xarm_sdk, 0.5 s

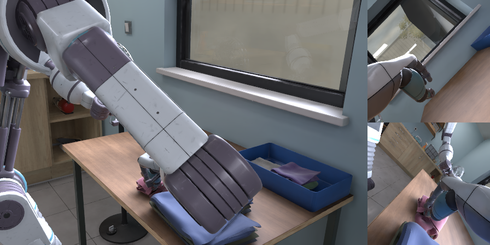R 343 -70 54, 24 36 -90, -7 93 36, 0, tips 22 44 154, 30 64 155, 6 63 154. L 592 328 141, 74 9 -67, -67 24 -70, 23, tips 21 -36 153, 30 -80 155, 6 -80 154. Base. Camera -205 -988 619, 56 77 -31, 81 -59 2
right.set_servo_cartesian([343.2, -69.6, 53.5, 158.5, 14.7, 178.8])
right.set_gripper_position(0)
right.move_thumb(21.7, 44.0, 154.2)
right.move_index(30.4, 63.8, 155.3)
right.move_middle(5.7, 63.3, 154.4)
left.set_servo_cartesian([592.3, 328.3, 141.3, -133.6, 13.9, -95.9])
left.set_gripper_position(167)
left.move_thumb(21.5, -36.0, 153.4)
left.move_index(30.0, -79.6, 154.7)
left.move_middle(5.6, -79.7, 154.3)
base.move(0.0, 0.0, 0.0)

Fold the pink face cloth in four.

right.set_servo_cartesian([354.8, -57.8, 101.2, 159.5, 10.9, 180.1])
right.move_thumb(22.7, 60.0, 149.2)
right.move_index(29.4, 52.9, 151.3)
right.move_middle(5.7, 59.8, 152.5)
left.set_servo_cartesian([590.0, 327.8, 153.9, -133.1, 13.2, -97.1])
left.set_gripper_position(292)
left.move_thumb(21.4, -27.5, 153.4)
left.move_index(30.0, -88.5, 154.7)
left.move_middle(5.5, -88.6, 154.2)
base.move(-0.1, -0.1, 0.0)
